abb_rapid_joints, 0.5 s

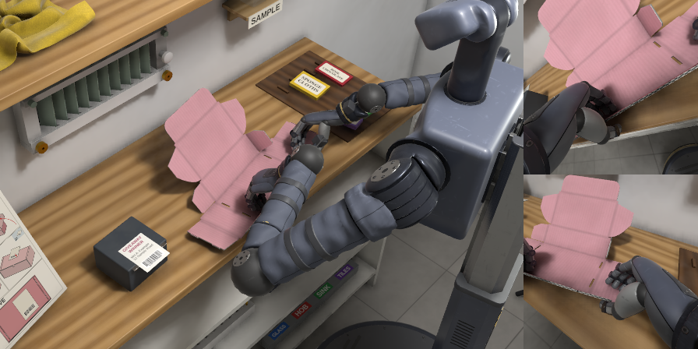R joints 2 52 -34 125 25 -43 66, 425 -146 887, 6 53 -85, 100 -2 6, 30, tips 15 24 125, 21 69 125, 4 69 125, -13 68 121, -27 72 109. L joints 44 31 -78 122 18 -94 81, 411 55 879, -8 -1 -100, -100 -1 8, 26, tips 15 -26 125, 21 -67 126, 4 -68 126, -12 -68 121, -28 -70 110. Torso joints 758. Base. Camera -165 1223 2268, 33 -63 -70, -87 -50 5
T_ROB_R: MoveAbsJ [1.9,52.4,-34.4,125.4,24.8,-43.1,66.5], vmax, fine, tool0;
T_ROB_R: g_MoveTo 30.2;
T_ROB_R: Set_thumb [14.6,23.9,124.7];
T_ROB_R: Set_index [21.4,69.3,125.3];
T_ROB_R: Set_middle [4.1,68.9,125.3];
T_ROB_R: Set_ring [-12.6,68.1,120.8];
T_ROB_R: Set_little [-27.1,72.2,109.2];
T_ROB_L: MoveAbsJ [44.0,30.5,-78.3,121.8,17.5,-93.8,81.3], vmax, fine, tool0;
T_ROB_L: g_MoveTo 26.4;
T_ROB_L: Set_thumb [15.2,-26.3,124.6];
T_ROB_L: Set_index [21.1,-67.2,125.7];
T_ROB_L: Set_middle [4.2,-68.2,125.7];
T_ROB_L: Set_ring [-12.0,-67.6,121.4];
T_ROB_L: Set_little [-27.8,-69.8,109.6];
Set_torso [758.3];
Set_base [0.0,0.0,0.0];

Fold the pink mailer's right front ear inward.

T_ROB_R: MoveAbsJ [10.6,45.1,-37.6,121.9,26.4,-49.7,64.3], vmax, fine, tool0;
T_ROB_R: g_MoveTo 29.1;
T_ROB_R: Set_thumb [16.0,25.5,123.8];
T_ROB_R: Set_index [20.6,69.0,125.6];
T_ROB_R: Set_ring [-12.6,69.9,121.6];
T_ROB_R: Set_little [-27.2,72.5,109.2];
T_ROB_L: MoveAbsJ [43.8,30.4,-78.5,120.7,18.2,-93.1,80.9], vmax, fine, tool0;
T_ROB_L: g_MoveTo 31.5;
T_ROB_L: Set_thumb [15.3,-26.4,124.7];
T_ROB_L: Set_index [22.1,-77.5,127.3];
T_ROB_L: Set_middle [3.4,-68.2,125.7];
T_ROB_L: Set_ring [-12.0,-67.8,121.5];
T_ROB_L: Set_little [-27.9,-70.0,109.6];
Set_base [0.1,0.0,0.0];
